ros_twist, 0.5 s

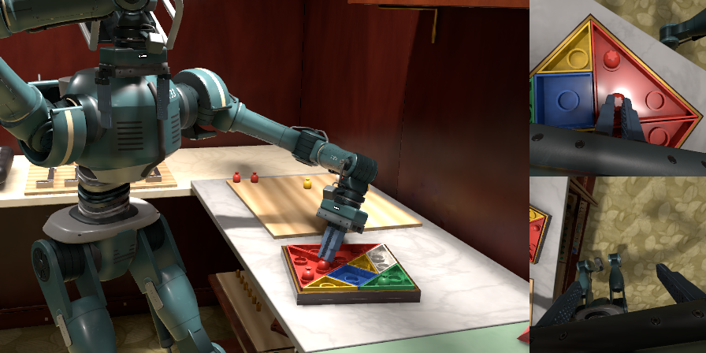R 355 -217 399, 0 0 -100, 0 -100 0, 110. L 486 199 55, -9 -42 -90, -97 23 -1, 11. Base. Camera 1242 -884 600, -63 73 -27, 75 66 3

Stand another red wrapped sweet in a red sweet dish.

right_twist: {linear: {x: 0.000, y: 0.000, z: 0.000}, angular: {x: 0.00, y: 0.00, z: 0.00}}
right_gripper: {position: 0.110}
left_twist: {linear: {x: 0.000, y: 0.000, z: 0.000}, angular: {x: 0.00, y: 0.00, z: 0.00}}
left_gripper: {position: 0.026}
cmd_vel: {linear: {x: 0.000, y: 0.000}, angular: {z: 0.000}}
